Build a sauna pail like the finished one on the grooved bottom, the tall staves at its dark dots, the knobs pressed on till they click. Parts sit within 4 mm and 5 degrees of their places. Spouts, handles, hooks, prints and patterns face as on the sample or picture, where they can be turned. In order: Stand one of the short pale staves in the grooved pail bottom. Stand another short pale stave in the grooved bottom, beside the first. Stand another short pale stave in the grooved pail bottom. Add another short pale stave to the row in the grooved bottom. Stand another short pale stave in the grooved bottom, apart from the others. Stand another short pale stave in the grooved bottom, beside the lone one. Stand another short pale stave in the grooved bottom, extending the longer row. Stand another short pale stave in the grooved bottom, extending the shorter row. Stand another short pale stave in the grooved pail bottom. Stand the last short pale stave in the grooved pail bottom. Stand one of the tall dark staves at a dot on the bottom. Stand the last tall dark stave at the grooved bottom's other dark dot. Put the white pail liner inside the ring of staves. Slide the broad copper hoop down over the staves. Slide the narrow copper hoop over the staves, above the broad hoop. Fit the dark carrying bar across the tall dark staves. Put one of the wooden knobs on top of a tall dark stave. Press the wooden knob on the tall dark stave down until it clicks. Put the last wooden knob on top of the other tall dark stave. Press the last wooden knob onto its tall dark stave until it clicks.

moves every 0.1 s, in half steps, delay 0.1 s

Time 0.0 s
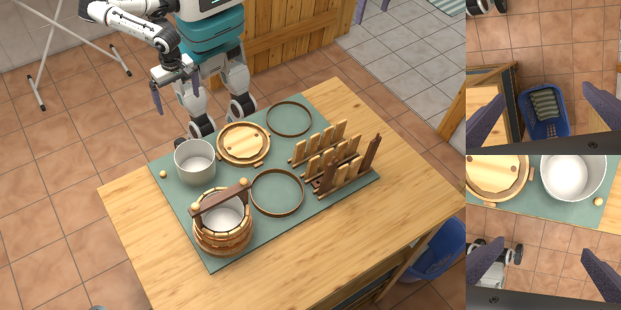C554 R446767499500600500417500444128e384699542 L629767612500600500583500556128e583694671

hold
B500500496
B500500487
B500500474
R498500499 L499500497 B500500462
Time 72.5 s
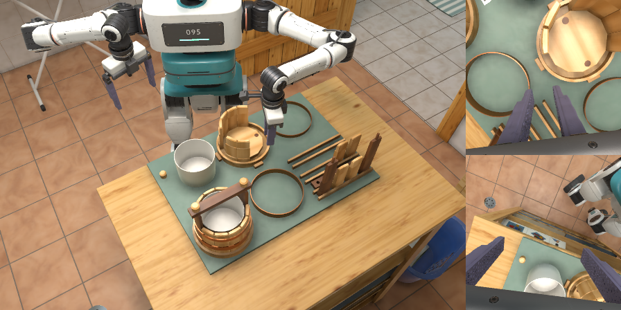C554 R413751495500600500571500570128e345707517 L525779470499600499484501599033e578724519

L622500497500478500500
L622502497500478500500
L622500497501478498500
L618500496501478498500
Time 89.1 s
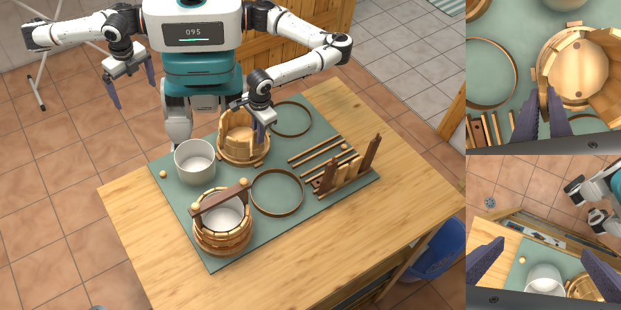C554 R413751495500600500571500570128e345707517 L513785474501600499446501584014e575724516

L487526493499502502500
L491528495
L496528499500500500500
L500526500
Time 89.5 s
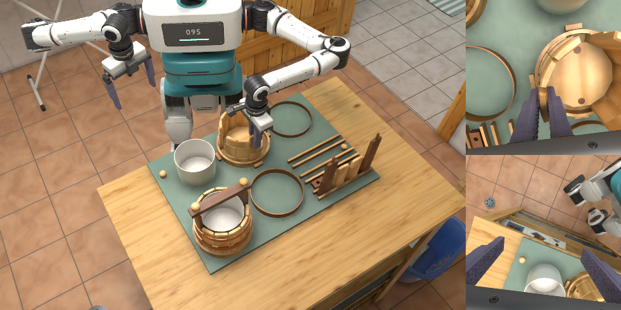C554 R413751495500600500571500570128e345707517 L510791473500600499450501586014e573727514

L500522500
L500512500
hold
hold
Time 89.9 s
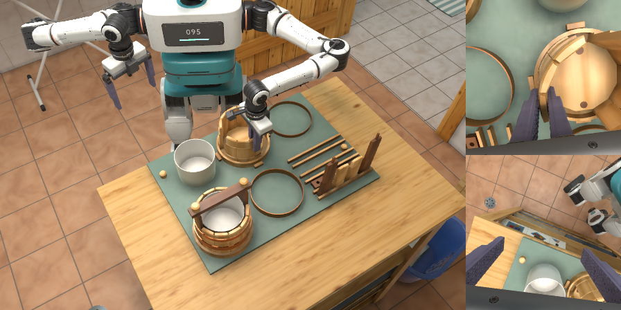C554 R413751495500600500571500570128e345707517 L510795473501600499450501586014e573729513

L500500500500500500516
hold
hold
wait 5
L500494500
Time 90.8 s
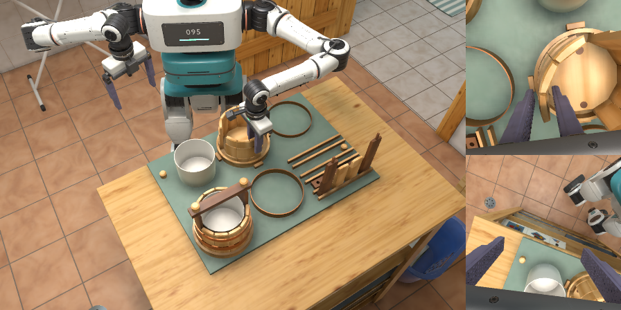C554 R413751495500600500571500570128e345707517 L510795473501600499450501586030e573729514

L500482500
L500458500
L500430500
L500406500
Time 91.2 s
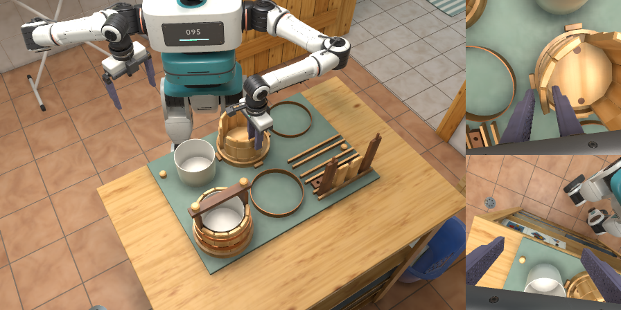C554 R413751495500600500571500570128e345707517 L510788473500600499449501586030e573727514

L500390500
L510388495e489450500
L527400490e496442511
L552424480500500500503e509454522
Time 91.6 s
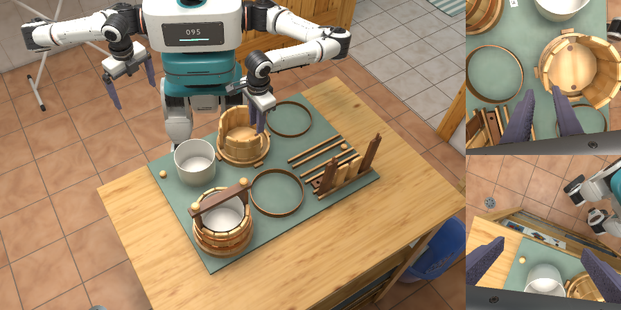C554 R413752495500600500571500570128e345707517 L512765472500600499450501586030e572717514

L580454467e519470530
L600480459e525484532
L609494456e523498525
L612500453501500498500e519506519
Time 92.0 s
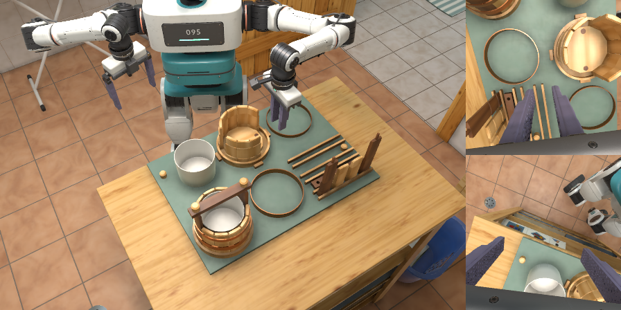C554 R413751495500600500571500570128e345707517 L530756465500600499450500586033e576710520

L614500454
L614500454
L614502454
L610508454500500500500
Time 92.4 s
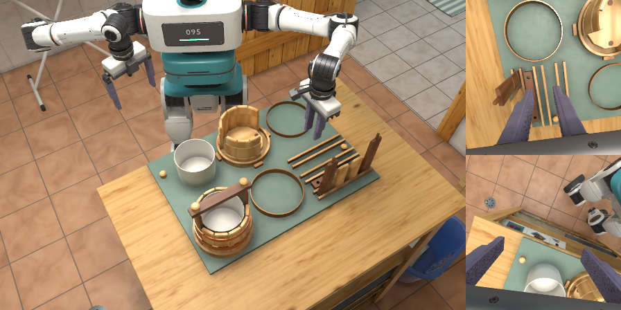C554 R413751495500600500571500570128e345707517 L556755455500600500450500586033e578711523

L603518456
L588540463
L561568473
L536588483
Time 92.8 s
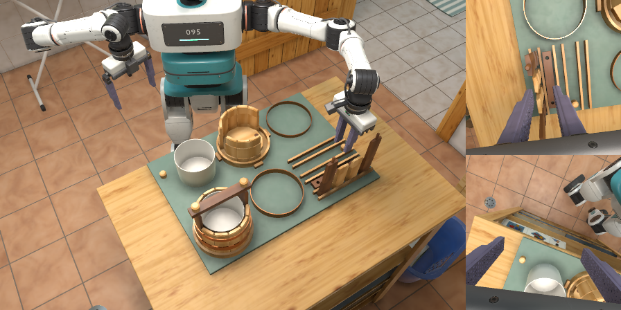C554 R413751495500600500571500570128e345707517 L575760447499600501450499586033e576713519

L515592493
L503576497
L498550499
L498526499
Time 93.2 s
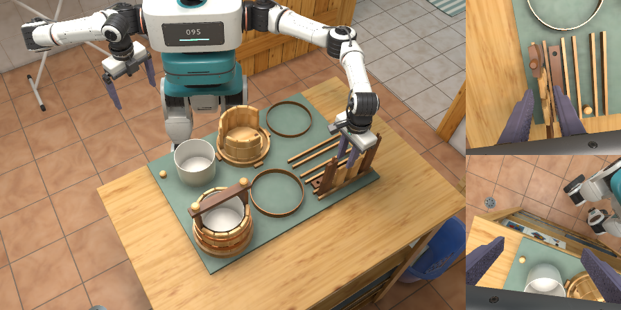C554 R413751495500600500571500570128e345707517 L580780445500600500450500586033e578721519

L500510500
hold
hold
L498508499
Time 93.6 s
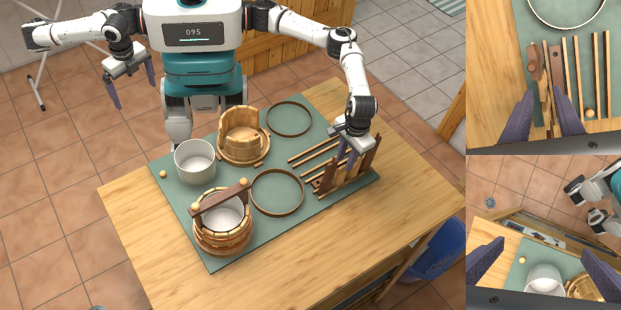C554 R413751495500600500571500570128e345707517 L580782445500600500449500586033e579723520

L499518497
L501534498
L500548500
L500550500
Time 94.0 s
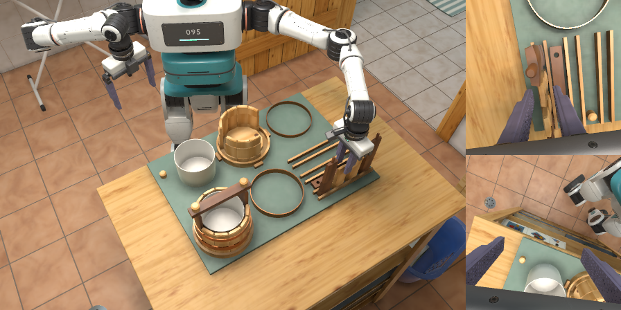C554 R413751495500600500571500570128e345707517 L580788445500600500450500586033e579724520

L500544500e502510501
L500532500
L500520500
L500510500
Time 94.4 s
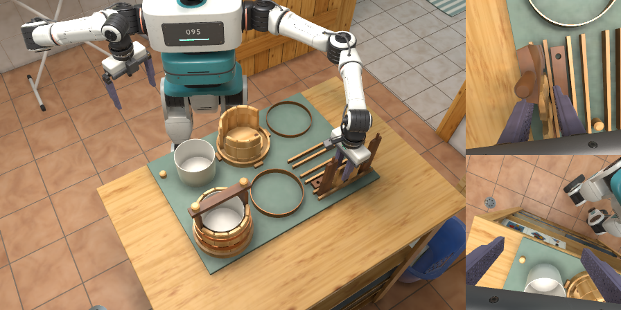C554 R413751495500600500571500570128e345707517 L580796445500600500450500586033e579727520

L500504500
hold
L500500500500500500467
hold
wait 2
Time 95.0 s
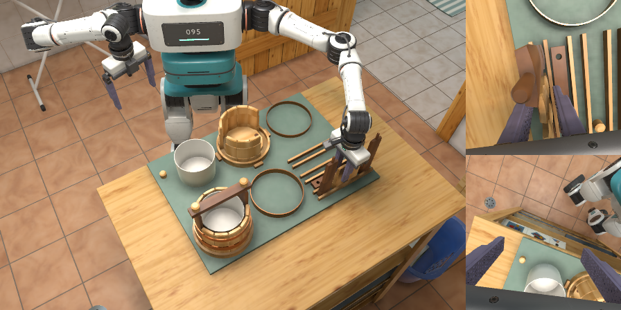C554 R413751495500600500571500570128e345707517 L580797445500600500450500586033e579728520

hold
hold
L500496500
L500490500
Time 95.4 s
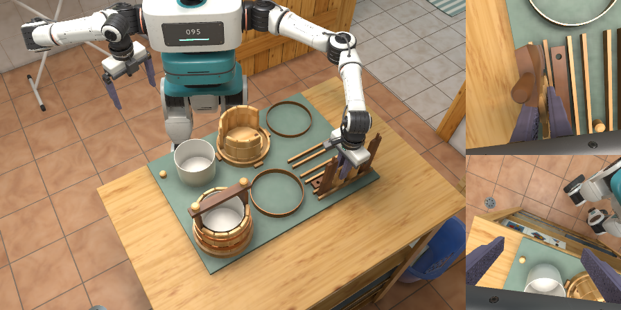C554 R413751495500600500571500570128e345707517 L580797445500600500450500586014e579728520

L500478500
L500468500
L500466500
L500474500
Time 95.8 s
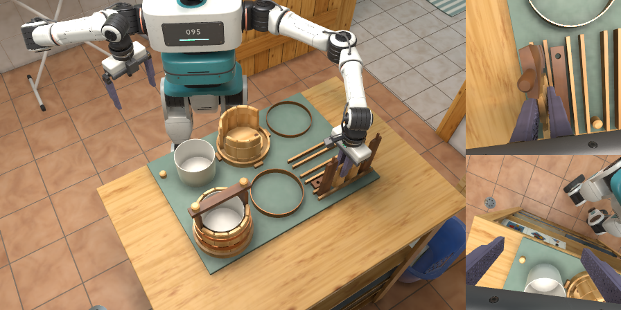C554 R413751495500600500571500570128e345707517 L580794445500600500450500586014e579726520

L500486500
hold
L500500500
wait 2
L500486500
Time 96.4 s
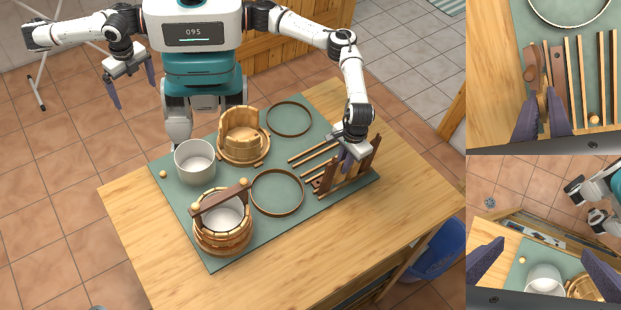C554 R413751495500600500571500570128e345707517 L580789445500600500450500586014e579725520

L500470500
L497444501500502500500
L492420506501506498500
L480406514501518498500
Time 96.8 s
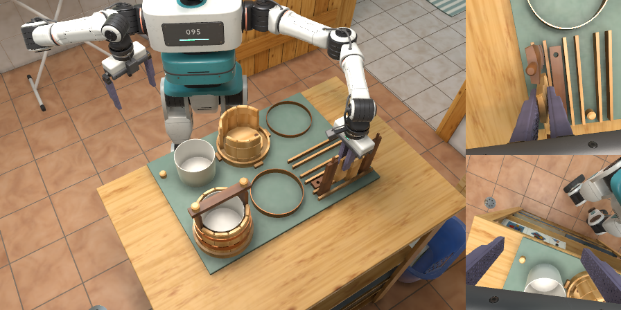C554 R413751495500600500571500570128e345707517 L580782445500600500450500587014e579722520

L467404522500530500500
L450424533502546501500
L433450546502562501500
L417476555502576501500e519490530
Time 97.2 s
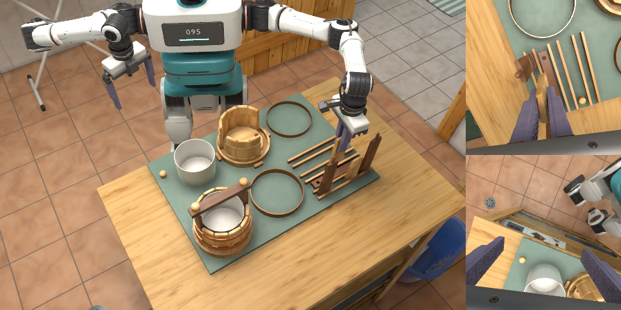C554 R413751495500600500571500570128e345707517 L574764449500600499466501594014e579715522

L407494564502586501500
L402500567504592501500
L399502568503594503500
L397504567503594503500
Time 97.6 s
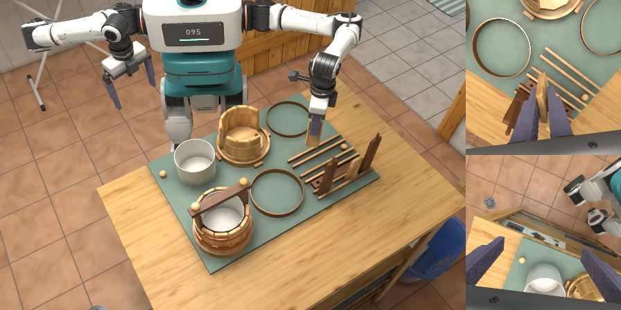C554 R413751495500600500571500570128e345707517 L552759463501600499534500594014e583714528

L397502567502592501500
L402504565502590501500
L411512557504588501500e487494483
L433532544504584501500e490500486
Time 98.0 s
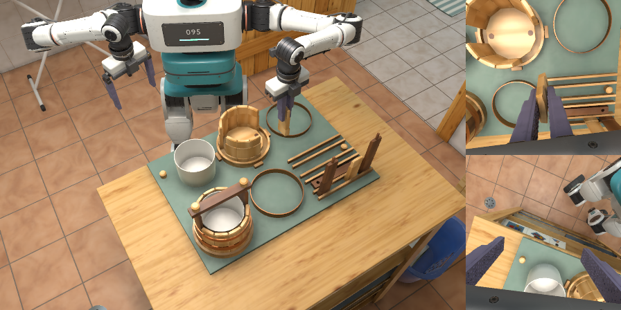C554 R413751495500600500571500570128e345707517 L530760478501600499587499549014e582715527

L456554529502580501500
L478574513502574501500
L492584504501570503500
L500576500501560503500
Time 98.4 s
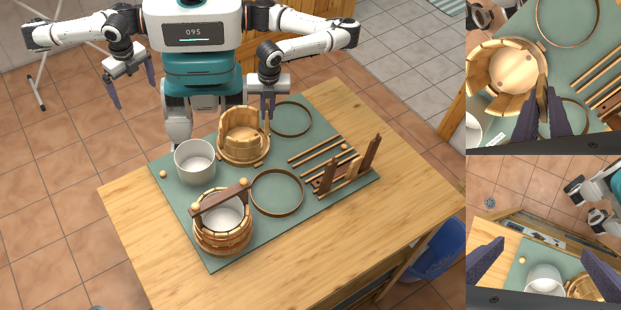C554 R413752495500600500571500570128e345707517 L520768484502600500600498496014e581718524

L500562500500546500500
L494544492498532499500
L491532484500518500500
L490528481500508500500
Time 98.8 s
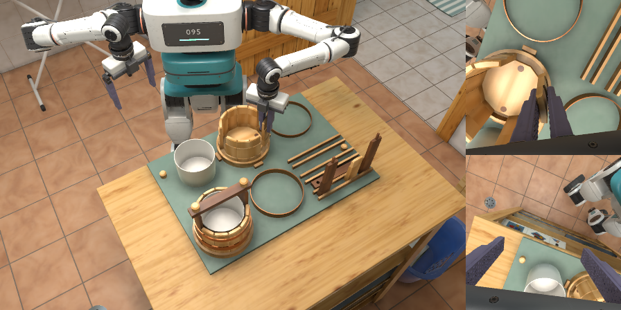C554 R413751495500600500571500570128e345707517 L519785484501600500589499454014e582725524

L490526481
L491526488
L498526495
L500524500
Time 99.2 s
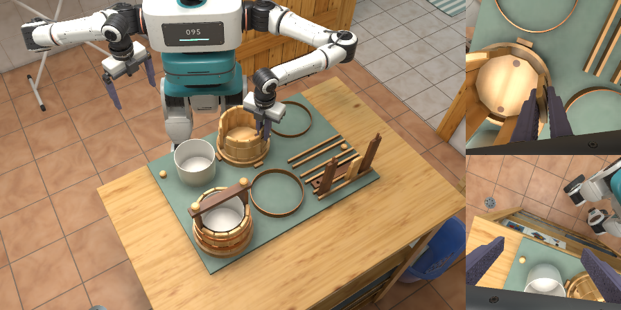C554 R413751495500600500571500570128e345707517 L517791480501600500587499450014e580727521

L500520500
L500512500e498494499
Le500496500
hold
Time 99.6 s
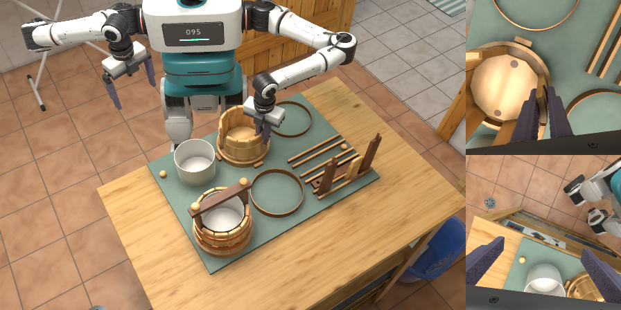C554 R413751495500600500571500570128e345707517 L517795480501600500587499451014e580728521

hold
L500502500500500500516
hold
hold
hold
